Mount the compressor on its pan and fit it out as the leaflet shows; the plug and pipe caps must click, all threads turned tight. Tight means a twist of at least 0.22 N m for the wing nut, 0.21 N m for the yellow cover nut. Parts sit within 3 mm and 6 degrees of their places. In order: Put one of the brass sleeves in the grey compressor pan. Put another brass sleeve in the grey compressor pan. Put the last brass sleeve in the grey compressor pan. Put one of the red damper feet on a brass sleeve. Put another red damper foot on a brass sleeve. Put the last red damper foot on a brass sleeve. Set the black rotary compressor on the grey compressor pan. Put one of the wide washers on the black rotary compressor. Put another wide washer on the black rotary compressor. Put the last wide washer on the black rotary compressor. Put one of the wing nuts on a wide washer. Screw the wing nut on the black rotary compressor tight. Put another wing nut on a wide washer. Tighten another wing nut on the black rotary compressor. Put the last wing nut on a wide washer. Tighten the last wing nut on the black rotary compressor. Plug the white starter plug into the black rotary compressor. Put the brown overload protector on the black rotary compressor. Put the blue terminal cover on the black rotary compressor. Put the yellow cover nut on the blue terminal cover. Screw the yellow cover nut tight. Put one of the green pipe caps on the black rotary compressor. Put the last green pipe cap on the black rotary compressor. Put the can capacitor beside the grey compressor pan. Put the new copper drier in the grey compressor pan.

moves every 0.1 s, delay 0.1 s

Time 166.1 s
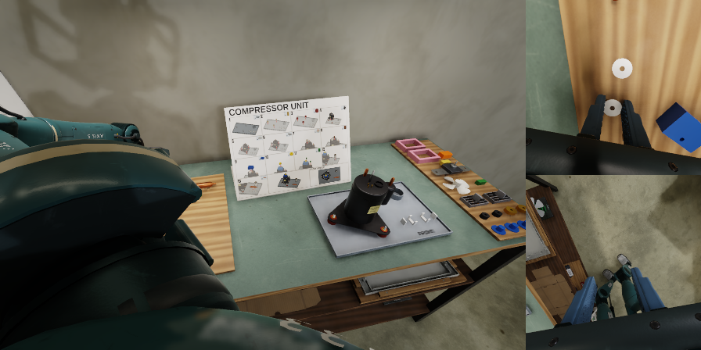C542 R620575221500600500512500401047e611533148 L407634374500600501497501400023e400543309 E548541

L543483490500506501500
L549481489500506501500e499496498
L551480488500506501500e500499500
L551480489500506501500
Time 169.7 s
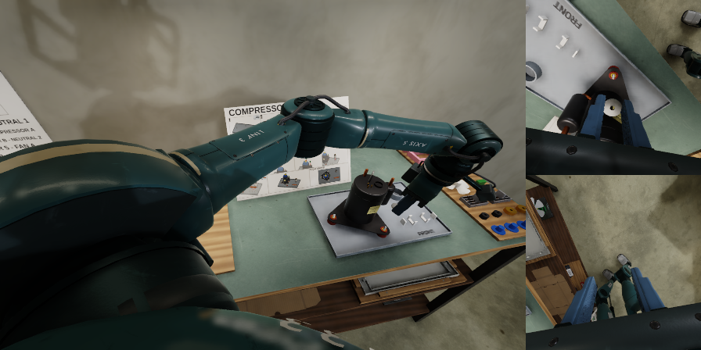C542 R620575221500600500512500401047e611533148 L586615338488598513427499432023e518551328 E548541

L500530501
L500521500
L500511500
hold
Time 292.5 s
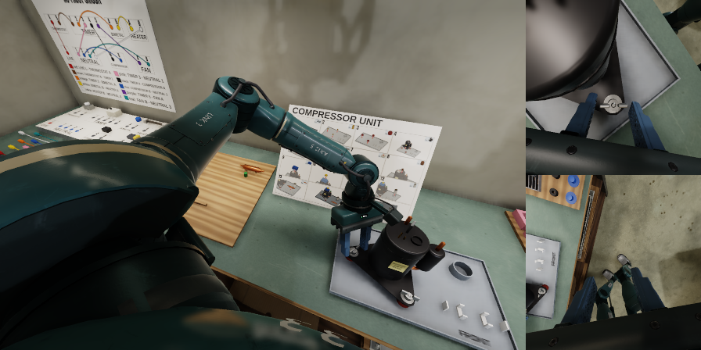C542 R620575221500600500512500401047e611533148 L559631321511594467406500467044e486547346 E548541

L500499500
L500491500
L499481501
L495471503
L488467506501500500500
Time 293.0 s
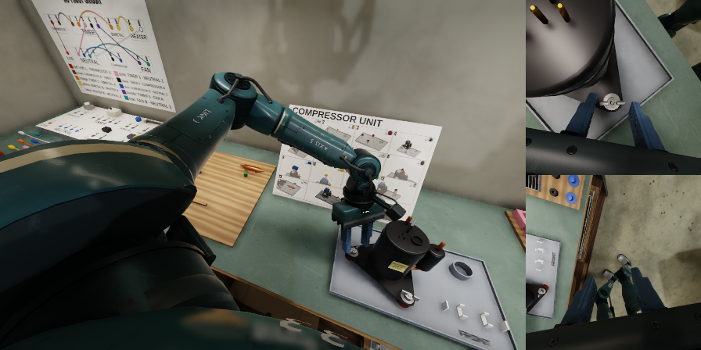C542 R620575221500600500512500401047e611533148 L559626321511594467406500467044e485545346 E548541

L475473511502497500500
L462484517503493501496e457486505
L453493521503492502500e450490503
L449496523503492502500e449492499
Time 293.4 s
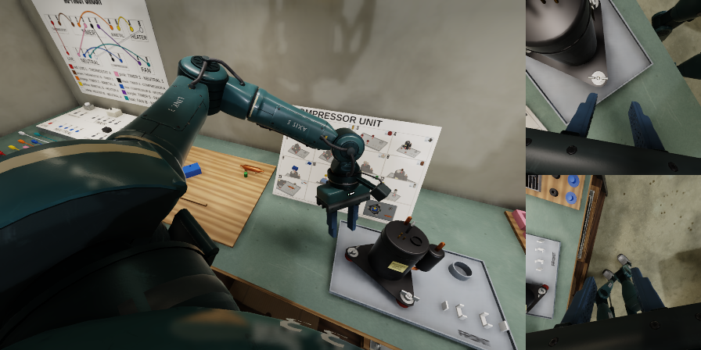C542 R620576221500600500512500401047e611534148 L547617326513595471408501461040e473539348 E548541

L448497523503492502500e446497495
L449496523504492502500
L448497524504492502500
L448498524503492503500
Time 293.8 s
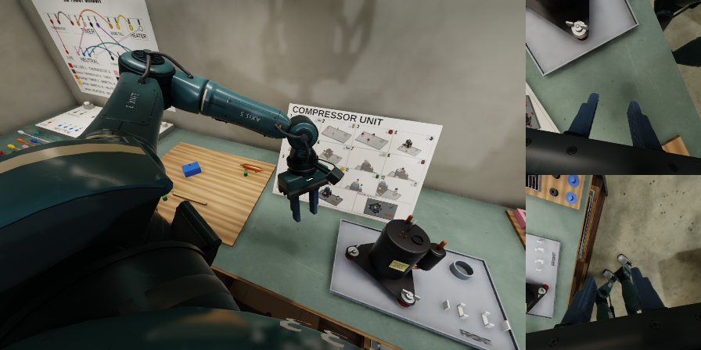C542 R620574221500600500512500401047e611533148 L522614337514597478414501449040e444537344 E548541

L448499524503492503500
L448499524503492503500
L448500523503492503500
L448500524503492503500
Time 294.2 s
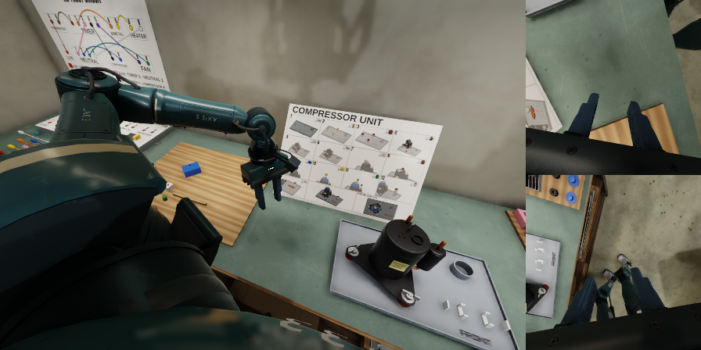C542 R620574221500600500512500401047e611533148 L500614346513598484421500439040e423543335 E548541

L448501525503492503500
L448502524503492503500
L447504523503492503500
L447504524503492503500
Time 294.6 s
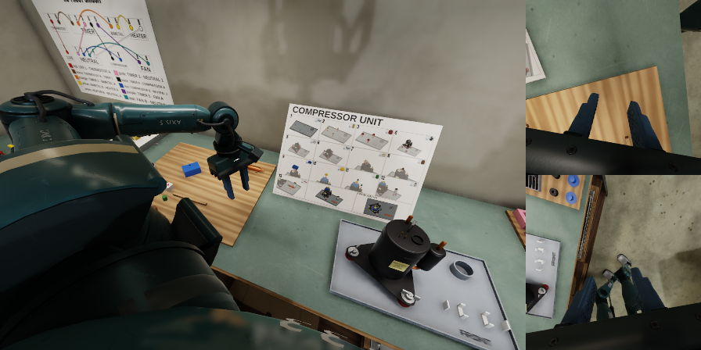C542 R620574221500600500512500401047e611533148 L477614355511599489429500430040e409548322 E548541

L448505524503492503500e481509475
L448506523503492503500e485508478
L448507523503492504500e488507481
L448507523503492504500e491506485
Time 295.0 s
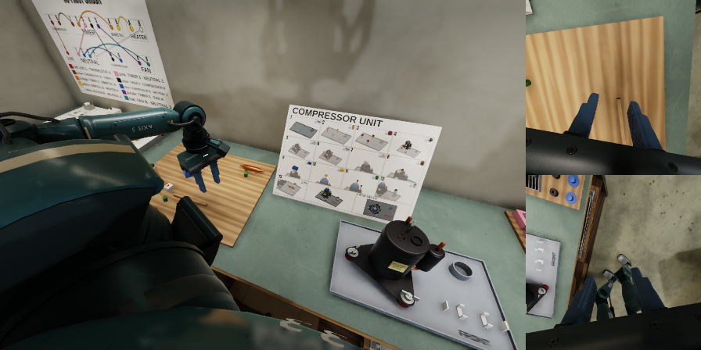C542 R620575221500600500512500401047e611533148 L455618365508600494437500422040e402552312 E548541

L449507523503492503500e493504488
L448508523502492503500e495502491
L448508523502492504500e497502494
L450508522502492504500
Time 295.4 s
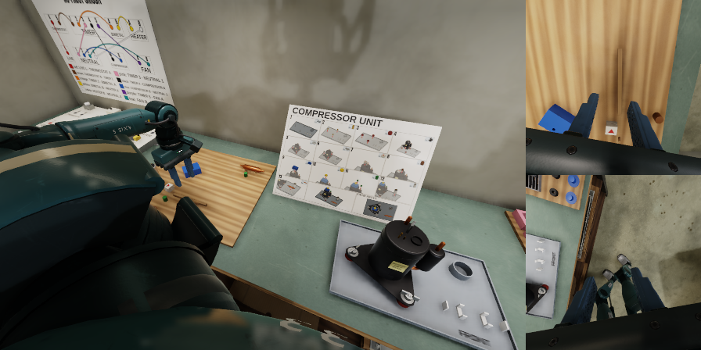C542 R620575221500600500512500401047e611533148 L433621374504600497447500415040e400554308 E548541

L457508519502493503500
L466509515502495502500
L480513509501497502500
L492516504
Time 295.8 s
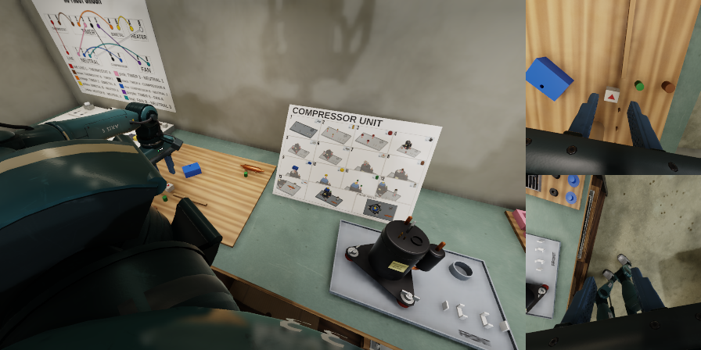C542 R620575221500600500512500401047e611533148 L419624379501600500453500412040e400553309 E548541

L498511501e501503500
L500504500501500500500
hold
hold
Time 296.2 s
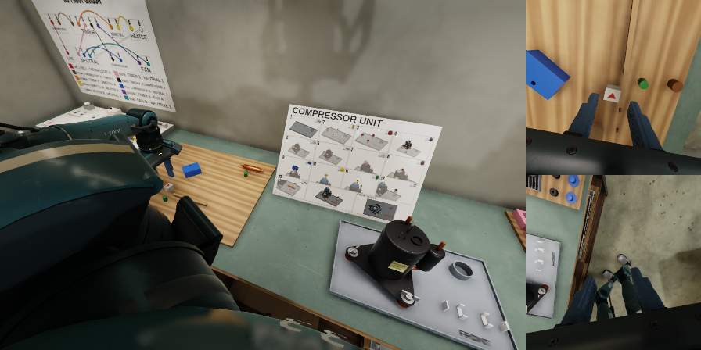C542 R620575221500600500512500401047e611533148 L418628380501600500454500411040e401554310 E548541

hold
hold
L500507501
L500515501
L500518501
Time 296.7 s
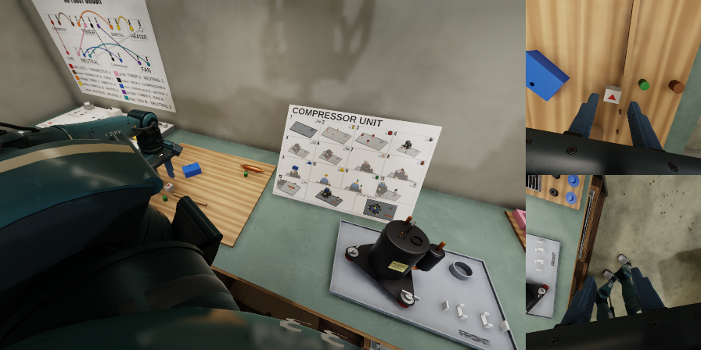C542 R620575221500600500512500401047e611533148 L418631380500600500454500411040e401554311 E548541

L500518501500500499500
L500514500
L500510500
L500505500
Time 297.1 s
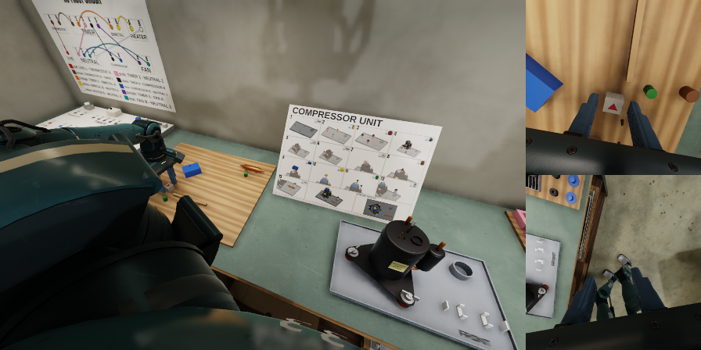C542 R620575221500600500512500401047e611533148 L418637380501600500454501411040e403553313 E548541

hold
hold
L500500500500499500460
hold
hold
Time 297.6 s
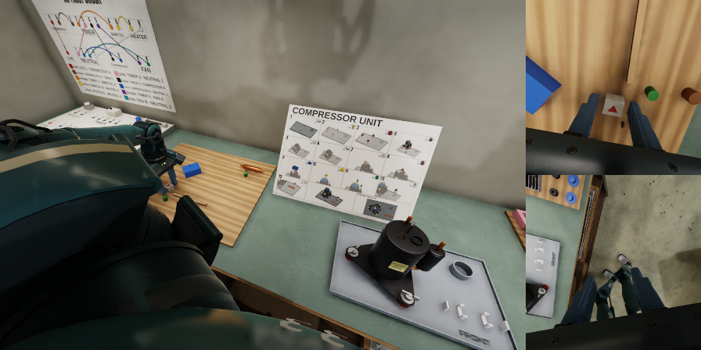C542 R620575221500600500512500401047e611533148 L418638380501600500455501411035e403553313 E548541

hold
hold
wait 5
L501500500
hold
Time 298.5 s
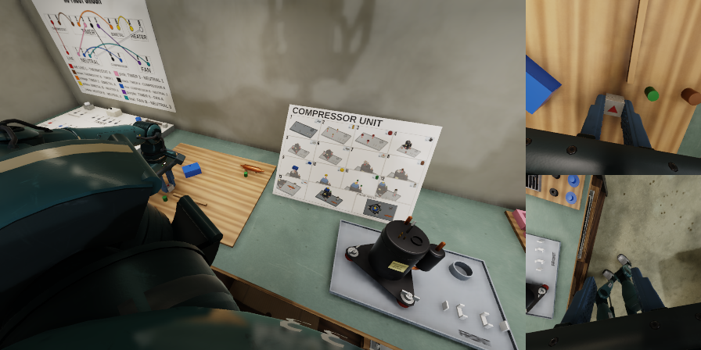C542 R620575221500600500512500401047e611533148 L418638380501600500455501411023e403553313 E548541

hold
hold
L503492499e498504496
L507485497
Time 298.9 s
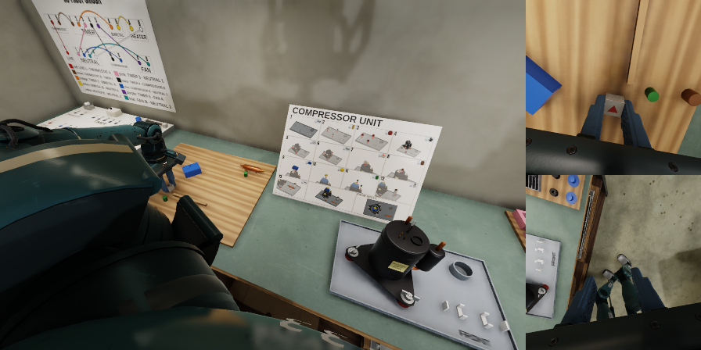C542 R620575221500600500512500401047e611533148 L419637380501600500455501411023e403554312 E548541

L517483492500496500500
L526485488500491500500
L536484484500487500500
L543481481499486500500e498499497
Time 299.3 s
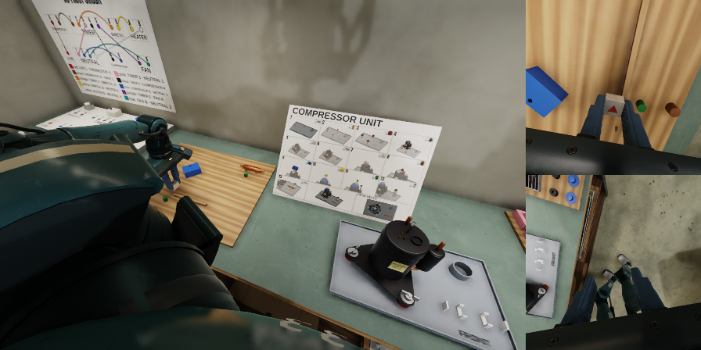C542 R620575221500600500512500401047e611533148 L429630376501600501465501406023e401553309 E548541

L546480479499486500500e500501500
L546479479500485500500e502501503
L546480479500485500500
L546480480500485500500
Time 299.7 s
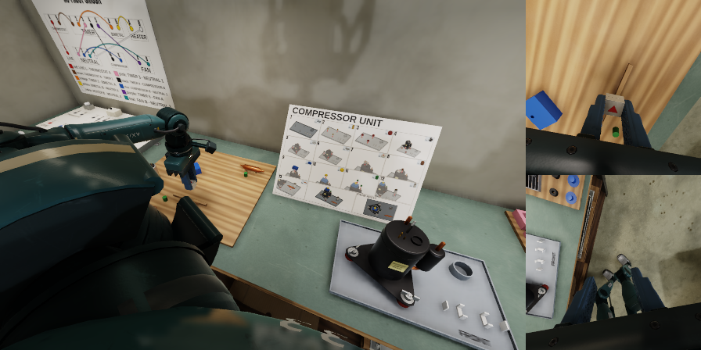C542 R620575221500600500512500401047e611533148 L448621367500600501485501401023e401553311 E548541

L546480479499485499500
L546480479499485499500
L546481479500485500500e514495520
L547481479500485500500e519495524
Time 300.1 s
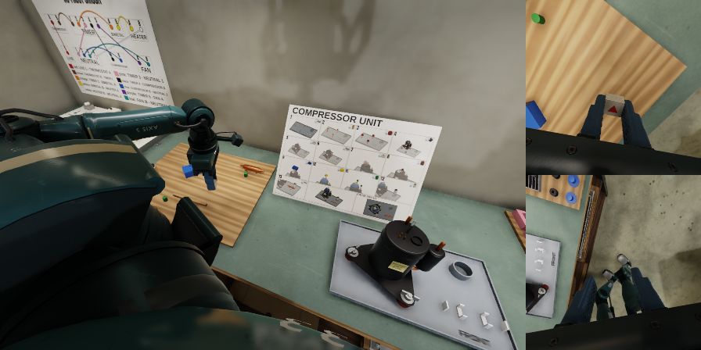C542 R620575221500600500512500401047e611533148 L468613359500600500507500400023e406550318 E548541

L547482479500485500500
L547483479500484499500
L548484478499484499500
L548485478499485499500
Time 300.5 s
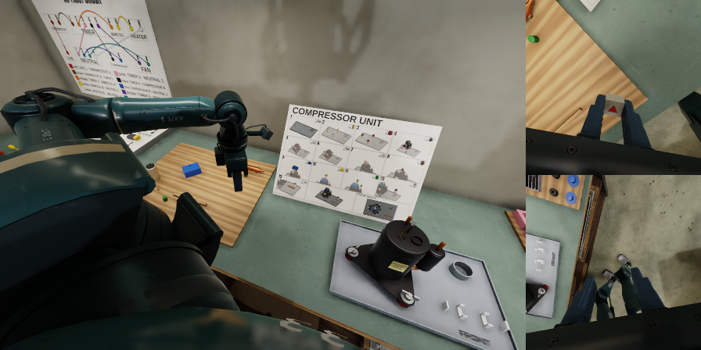C542 R620575221500600500512500401047e611533148 L488605350500600500529500404023e417545330 E548541

L548486478500485500500
L548487478500484500500
L548488478500484499500e548478523
L548488479500485499500e549478519
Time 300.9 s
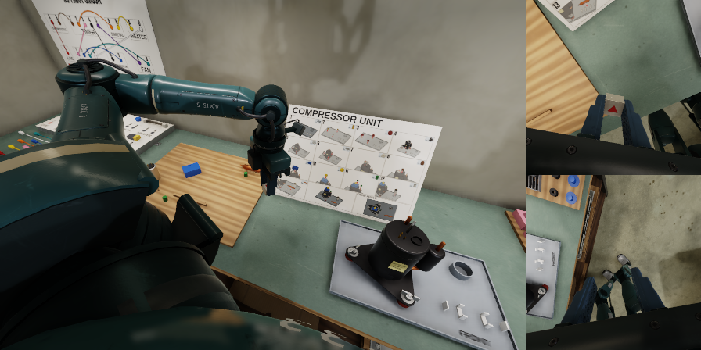C542 R620575221500600500512500401047e611533148 L506600343500600500547500412023e430539339 E548541

L549489479500485499500e553478515
L549490478499485500500
L549491478499484500500
L549492478500484499500
